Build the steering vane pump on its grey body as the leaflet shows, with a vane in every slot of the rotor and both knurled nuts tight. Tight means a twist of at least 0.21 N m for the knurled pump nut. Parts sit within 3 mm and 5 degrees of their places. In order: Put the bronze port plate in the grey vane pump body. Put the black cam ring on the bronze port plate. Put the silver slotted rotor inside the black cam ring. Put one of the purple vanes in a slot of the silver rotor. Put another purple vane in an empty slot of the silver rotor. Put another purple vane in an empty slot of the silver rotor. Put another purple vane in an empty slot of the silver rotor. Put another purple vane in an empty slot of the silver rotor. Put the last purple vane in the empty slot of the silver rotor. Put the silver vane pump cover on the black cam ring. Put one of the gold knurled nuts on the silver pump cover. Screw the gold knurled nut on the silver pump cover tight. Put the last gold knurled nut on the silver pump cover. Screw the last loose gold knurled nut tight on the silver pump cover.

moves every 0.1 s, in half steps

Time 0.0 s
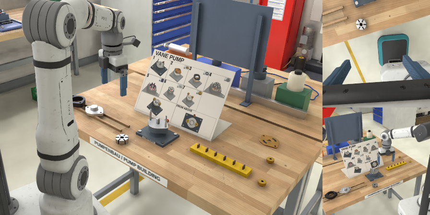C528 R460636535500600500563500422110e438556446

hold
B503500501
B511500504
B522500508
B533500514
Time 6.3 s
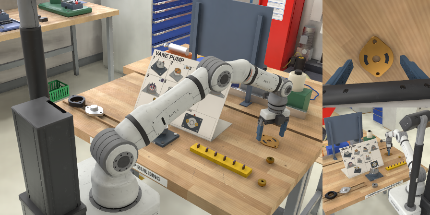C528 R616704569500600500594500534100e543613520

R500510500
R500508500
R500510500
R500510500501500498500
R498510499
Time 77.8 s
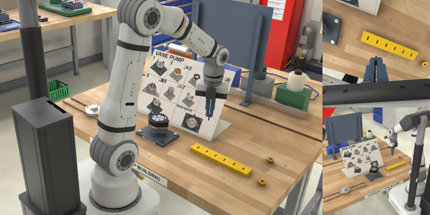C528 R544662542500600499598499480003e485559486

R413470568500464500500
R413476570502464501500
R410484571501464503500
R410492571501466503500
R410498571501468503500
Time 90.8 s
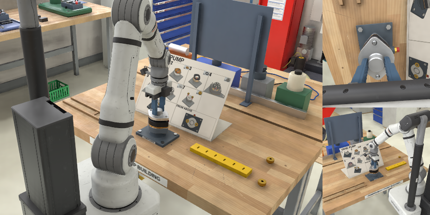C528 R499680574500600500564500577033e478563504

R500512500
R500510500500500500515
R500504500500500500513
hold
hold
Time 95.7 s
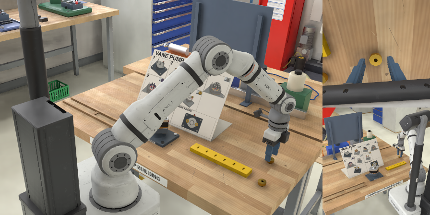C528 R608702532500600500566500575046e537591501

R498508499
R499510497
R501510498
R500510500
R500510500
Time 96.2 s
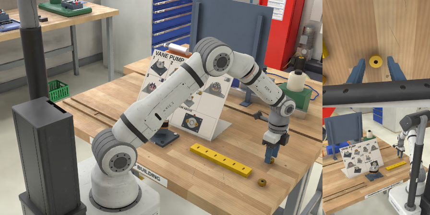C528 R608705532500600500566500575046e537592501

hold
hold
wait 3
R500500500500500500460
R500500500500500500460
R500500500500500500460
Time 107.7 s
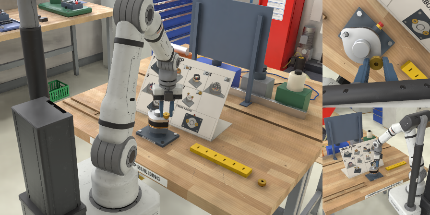C528 R507680567500600500599500514027e480562500

R500498500500438500500
R500498500500382500500
R500500500500372500500
R500500500500370500500
R500500500500370500500
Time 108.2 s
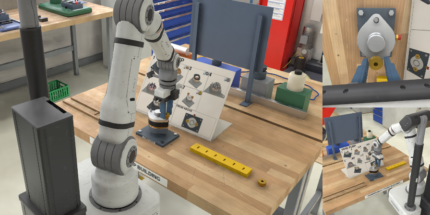C528 R507680567500600500547500588033e480562500

R500500500501370498500
R500500500501388498486
R500500500500470500500
R501498503500562500500
R501498503500618500500
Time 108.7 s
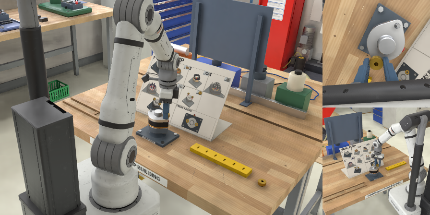C528 R507680567500600499511501599027e480562500

R501498503500630500500
R499498502500632500500
R499498502500632500500
R499498502500632500500
R500498500500616500515
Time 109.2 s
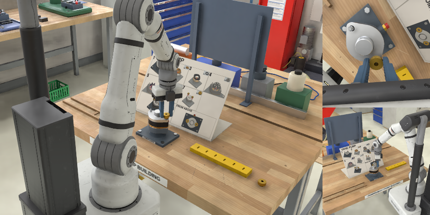C528 R507680567500600499597500524027e480562500

R500498500502534501505
R499498502500440500500
R500500500500384500500
R500500500500372500500
R500500500500372500500
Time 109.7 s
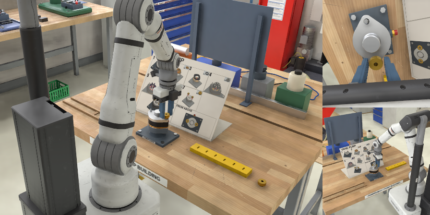C528 R507680567500600500565500576032e480562500

R500498500501370498500
R500500500501370498500
R500500500500378500500
R500500500500420500500
R500500500
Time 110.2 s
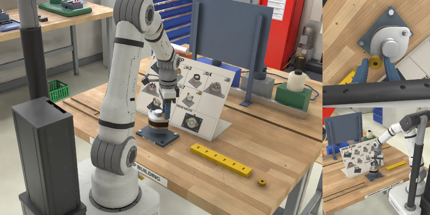C528 R507680567500600500482500598032e480562500

hold
R498500499500500500500
R500500500
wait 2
R500500500500550500486
R500500500500600500500
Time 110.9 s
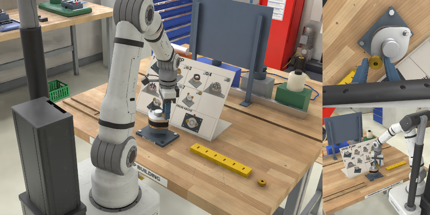C528 R507680567500600500490500599031e480562500

R500500500500628500500
R499500502500630500500
R499500502500630500500
R499500502500628500500
R499500502502628501500
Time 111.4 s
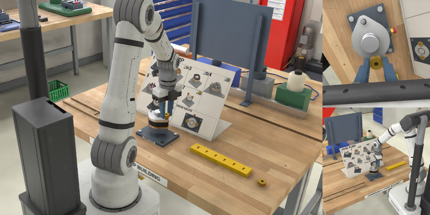C528 R507680567500600500585500553026e480562500

R499500502502614501515
R499500502500532500506
R499500502500438500500
R499500502500382500500
R501498498500370500500
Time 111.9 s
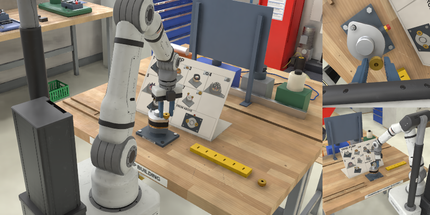C528 R507680567500600500587500550032e480562500

R500498500500370500500
R500500500500370500500
R500500500500370500500
R500500500500388500486
R500500500500470500500
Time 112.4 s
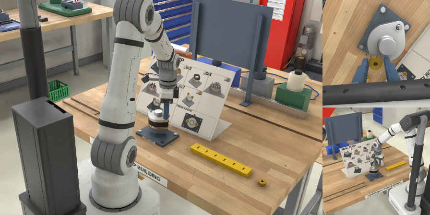C528 R507680567500600500496500600032e480562500

R500500500500562500500
R501500503500618500500
R499500502502630501500
R499500502501632498500
R499500502500632500500
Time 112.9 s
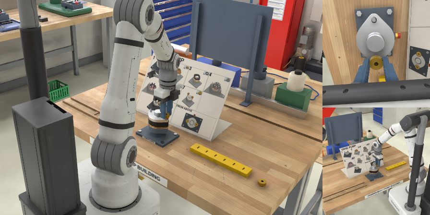C528 R507680567500600500570500571027e480562500

R499500502500632500500
R499500502502614501515
R499500502502530501505
R499500502500438500500
R500500500500384500500
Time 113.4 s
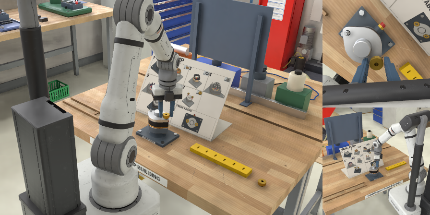C528 R507680567500600500595500530032e480562500

R500500500500372500500
R501498498500370500500
R500498500500370500500
R500500500500370500500
R500500500500388500486
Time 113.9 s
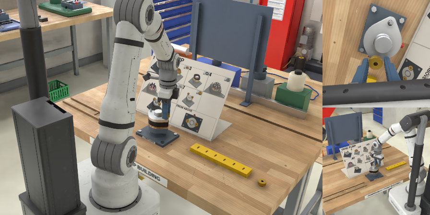C528 R507680567500600500515500599032e480562500

R500500500500470500500
R500500500500562500500
R499500502503618499500
R499500502501630498500
R499500502500632500500
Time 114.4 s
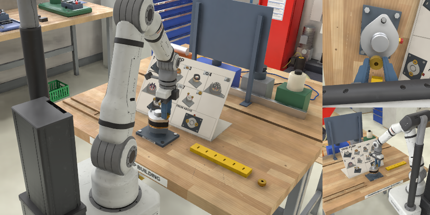C528 R507680567500600500553500585026e480562500

R499500502500630500500
R499500502502630501500
R499500502502614501514
R499500502500532500506
R500500500500438500500
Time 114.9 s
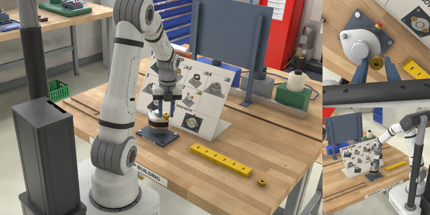C528 R507680567500600500599500513039e480562500

R500500500500382500500
R500498500500370500500
R500498500500370500500
R500500500500372500500
R501500498500372500500
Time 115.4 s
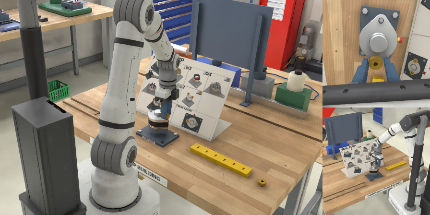C528 R507680567500600500547500589032e480562500

R500500500500386500486
R500500500500470500500
R500500500500562500500
R499500502503618499500
R499500502500630500500
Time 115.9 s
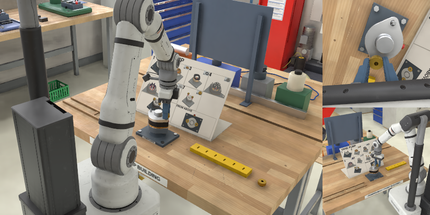C528 R507680567500600500532500595027e480562500

R499500502500632500500
R499500502500630500500
R499500502502630501500
R499500502502614501515
R499500502500532500506
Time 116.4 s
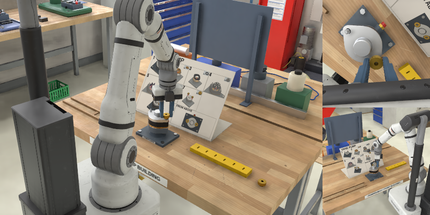C528 R507680567500600500599500515027e480562500

R499500502500438500500
R499500502500384500500
R500498500500372500500
R500498500500370500500
R500500500500370500500
